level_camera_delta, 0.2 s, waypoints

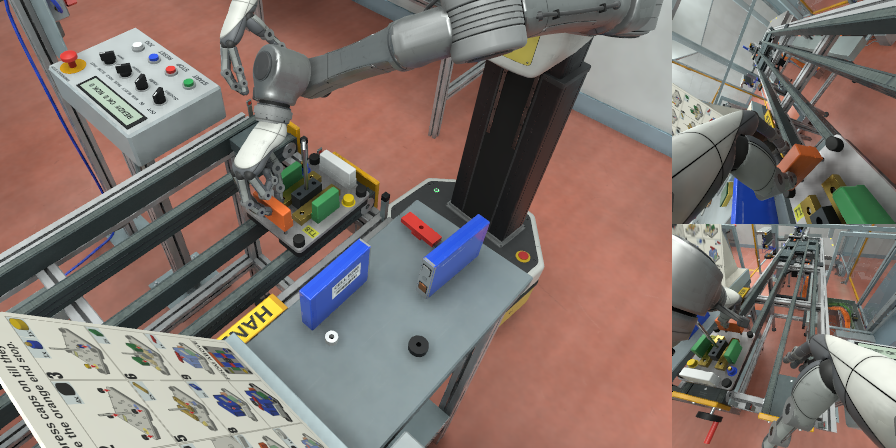R -145 642 926, 49 85 -19, -74 29 -60, 104, tips 9 -10 133, 25 112 135, 7 113 135, -11 113 131. L -120 724 635, 29 91 -28, 69 0 73, 16, tips 16 -33 134, 25 -65 135, 7 -66 135, -11 -47 60. Base. Camera 815, 0 78 63, 100 0 0

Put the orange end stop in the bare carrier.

R500500500500500500500 L501500498500500500485t501477492i498513495m500510496r500500500 B500500500
